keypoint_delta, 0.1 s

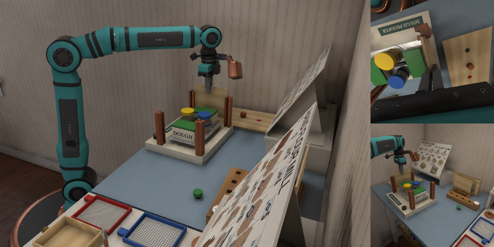R 90 432 1212, 0 100 0, 50 0 87, 4. Base. Camera 616, -1 44 90, 100 2 0

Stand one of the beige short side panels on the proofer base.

R499529500503499503499499495
